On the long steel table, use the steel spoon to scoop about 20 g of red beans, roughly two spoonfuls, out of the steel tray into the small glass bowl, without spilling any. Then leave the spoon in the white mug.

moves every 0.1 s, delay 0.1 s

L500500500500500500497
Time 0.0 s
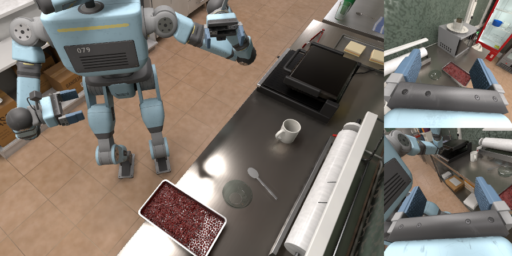C554 R404661397590507543542505410094e313732423 L527618422508507401400503492094e566696508

L503504496502499501500
L508511491504499502490
L514519485507498503500
L519527479510496504494
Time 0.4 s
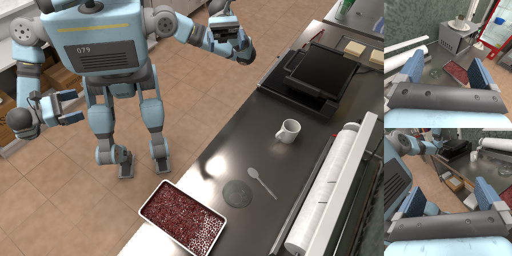C554 R404661397590507543542505410094e313732423 L529622419509511401400501491084e566696509

L521531476511496504500
L521533476511496505493
L521535476511495505500
L521537477511495504494
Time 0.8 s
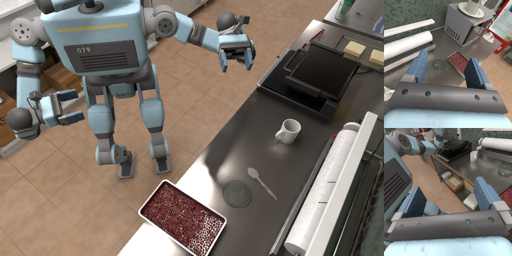C554 R404661397590507543542505410094e313732423 L538636408514529405401496484071e566696511

L521538477511495504500
L521539477511495504500e503493502
L521541477511494504500e504491500
L521542477511494505500
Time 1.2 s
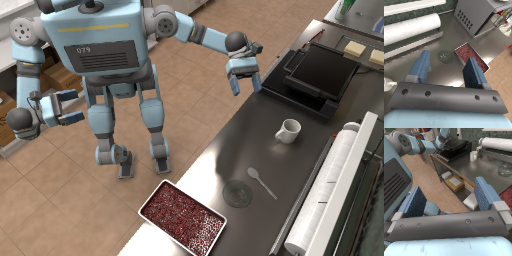C554 R404661397590507543542505410094e313732423 L548653398519545413403494476065e567695512

L522543477511494505500
L521545477511495504500
L521547477511495503500
L521548477511494503500
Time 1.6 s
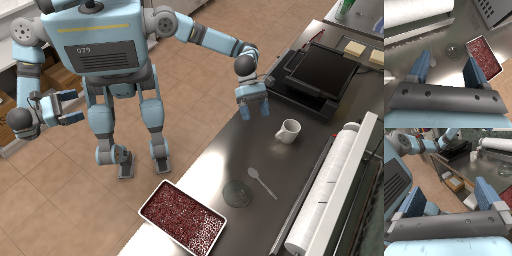C554 R404661397590507543542505410094e313732423 L557674387522561424406492466065e568693508

L521550477511493504500
L520551477510493504500
L520552478510494503500
L521554478511494503500e486519473
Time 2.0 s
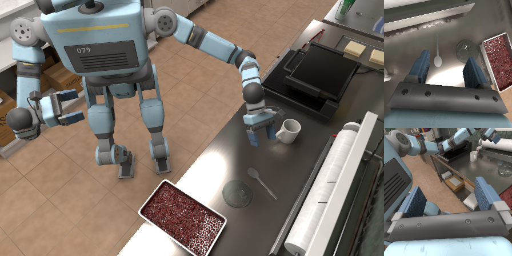C554 R404661397590507543542505410094e313732423 L567696377526574438411494456065e565698499

L521555477511493503500
L520557477510493503500
L517550480509494502500
L512537485506496501500
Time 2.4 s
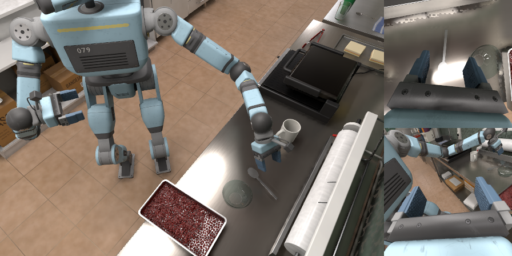C554 R404661397590507543542505410094e313732423 L576722367527584454416498446065e558705487

L506521492503498501500
L502507497501499500500
hold
L500499500
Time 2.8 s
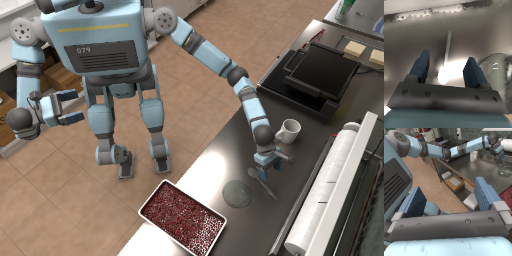C554 R404661397590507543542505410094e313732423 L579729363528587459417500444065e555707480

L500500500500500500469
L501505497502500502500
L503513493505500504500
L506523489509499506500
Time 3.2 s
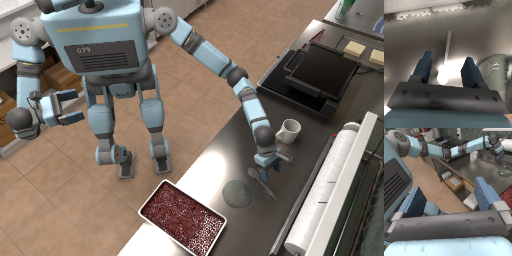C554 R404661397590507543542505410094e313732423 L579731363526588461417500444046e555708479

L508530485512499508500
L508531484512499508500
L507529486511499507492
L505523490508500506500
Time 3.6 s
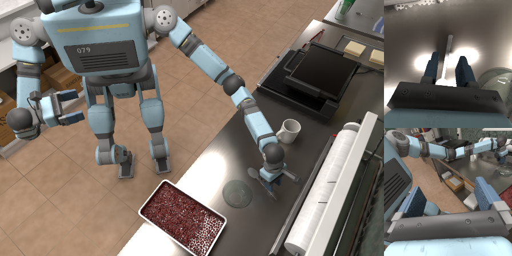C554 R404661397590507543542505410094e313732423 L582744356516596477418500442026e549706465

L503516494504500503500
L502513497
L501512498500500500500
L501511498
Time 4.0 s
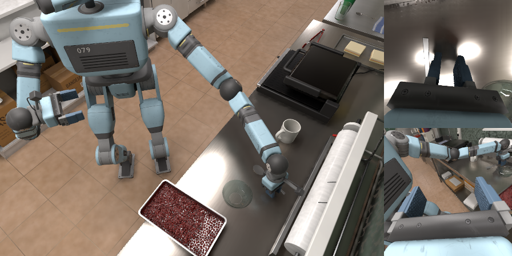C554 R404661397590507543542505410094e313732423 L584752354512598483418500442026e544704456

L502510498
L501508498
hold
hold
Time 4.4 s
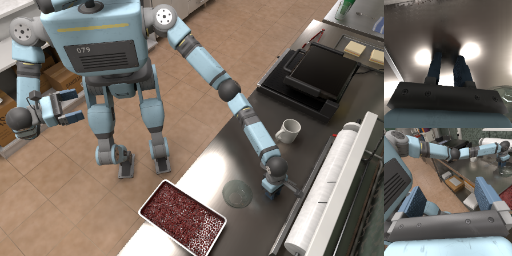C554 R404661397590507543542505410094e313732423 L584754353512598483418500442026e543704454

L501503500500500500508
L501492500500498500500
L504481503500496499497e504499505
L512476514498492499500
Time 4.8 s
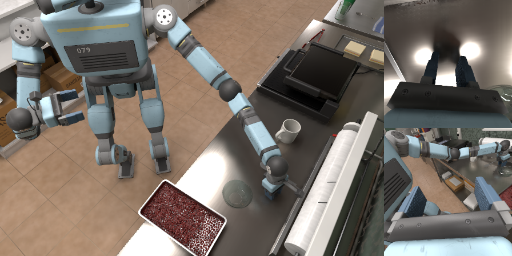C554 R404661397590507543542505410094e313732423 L584752353513598483420500441034e543704454

L522481526497488498500
L528490532497487498500
L528499533498487498496
L522505526499490498500
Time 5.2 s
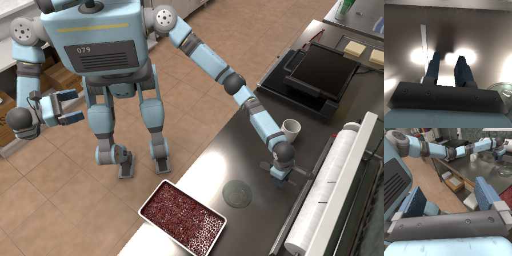C554 R404661397590507543542505410094e313732423 L594745365519597482431500427026e550704465

L515508517499494499500
L508513509500497500500
L504516503500498500500
L502516500
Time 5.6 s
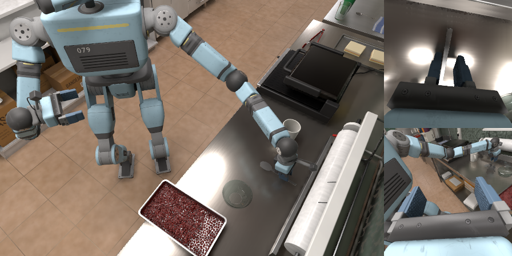C554 R404661397590507543542505410094e313732423 L600750371521596483438500422026e553706472

L501514499
L500508499
L500502500
L500502500
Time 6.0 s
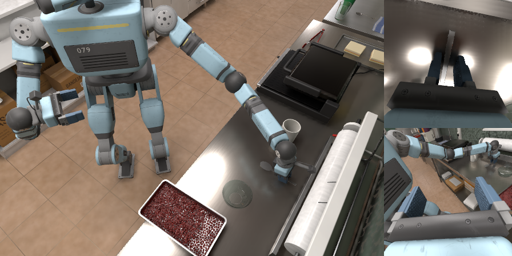C554 R404661397590507543542505410094e313732423 L601754371522596483438500421026e551707471

hold
L500502500500500500474
hold
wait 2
L500500499
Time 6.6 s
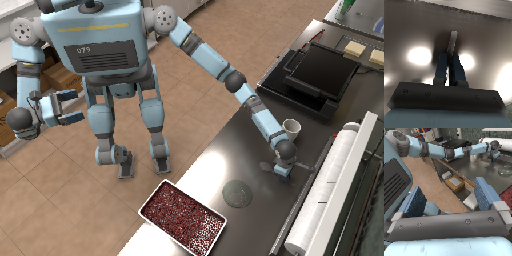C554 R404661397590507543542505410094e313732423 L601754371522596483438500421009e551707471

L500490499e500500500
L499477499
L494466495499500499500
L488461488499499498500
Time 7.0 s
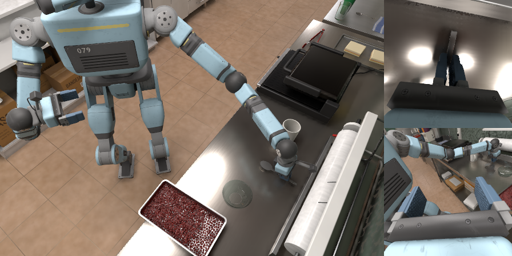C554 R404661397590507543542505410094e313732423 L600749371522596483438500421009e552706471

L479467478498497496500
L471475470497496494500
L466481467497497494500
L466483467496497494500e493492479
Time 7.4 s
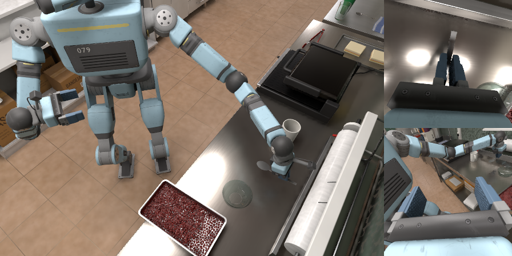C554 R404661397590507543542505410094e313732423 L591735362528594481441501419009e551704466

L466487467496496494500e495487480
L466489467496496494500e494486478
L464491467496496494500e493483476
L464492467496496494500e491483474
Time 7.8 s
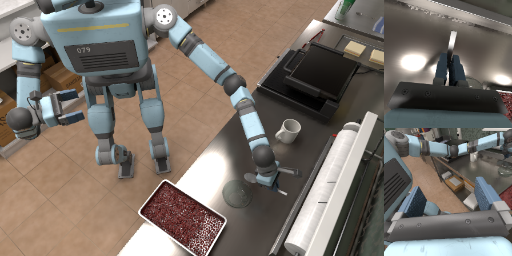C554 R404661397590507543542505410094e313732423 L576729347538590477446502416009e548699456

L465493467496497494500e488482472
L464495467496497494500e486480471
L464496468496496494500e483479469
L464499469496496494500e478483468
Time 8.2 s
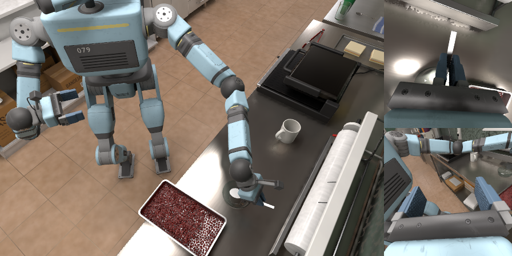C554 R404661397590507543542505410094e313732423 L560726332548584474451501413009e542691444

L464502468496496494500e474481468
L465505470497497494500e471480468
L472504476497497495500e473484474
L479503483498498497500
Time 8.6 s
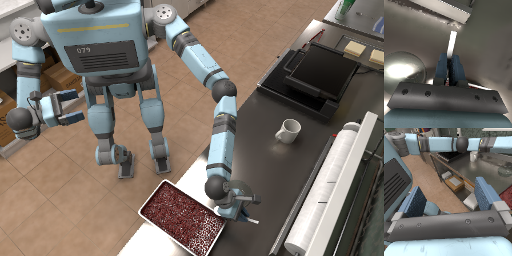C554 R404661397590507543542505410094e313732423 L544727318558577473457501410009e531682430

L490502491499499498500
hold
L500500500
hold
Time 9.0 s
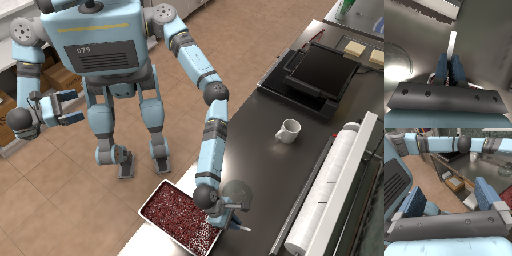C554 R404661397590507543542505410094e313732423 L538728314561574473459500409009e524680424

L499502500
L498510501500500501500
L496518502
L495522502501501501500
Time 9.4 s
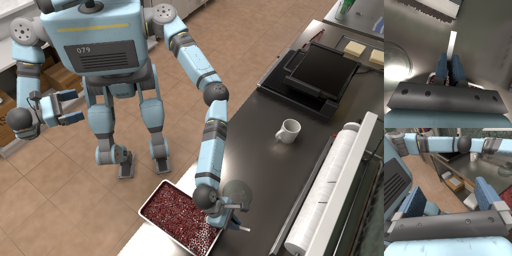C554 R404661397590507543542505410094e313732423 L538729314561575473459500409009e524681425

L494521503501501502500
L491515504
L489510505500500501500
L488508506501500502500
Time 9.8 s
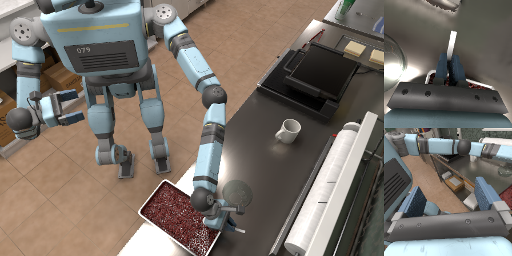C554 R404661397590507543542505410094e313732423 L535738315559576473458500409009e522685425

L488507506501500503500
L487505506501500503500
L486504506502500503500
L486504506502500503500
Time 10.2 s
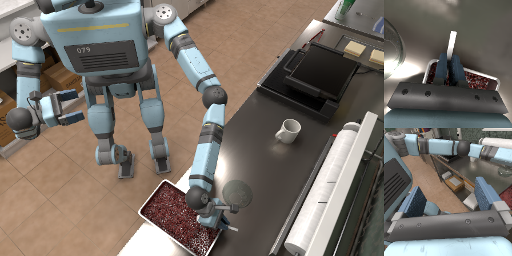C554 R404661397590507543542505410094e313732423 L529741318556579474458499409009e523687426

L486504506502500503500
L486504507502500503500
L486504506501500504500
L486504506501500504500
